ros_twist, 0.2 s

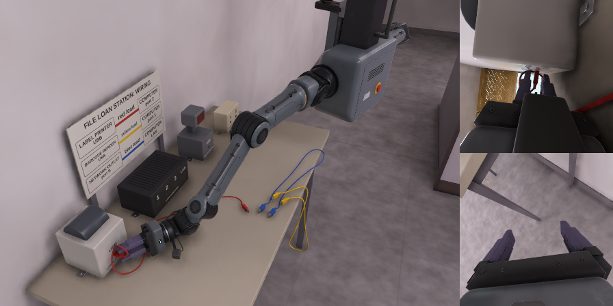R 269 -266 758, -5 62 -78, 92 -27 -27, 94. L 141 1037 826, 26 97 -4, -6 -3 -100, 24. Base. Camera -594 1371 1708, 55 -60 -58, -74 -68 0

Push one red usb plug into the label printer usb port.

right_twist: {linear: {x: 0.000, y: 0.000, z: 0.000}, angular: {x: 0.00, y: 0.00, z: 0.00}}
right_gripper: {position: 0.094}
left_twist: {linear: {x: -0.016, y: -0.066, z: 0.010}, angular: {x: 0.00, y: 0.00, z: 0.00}}
left_gripper: {position: 0.024}
cmd_vel: {linear: {x: 0.000, y: -0.001}, angular: {z: 0.00}}
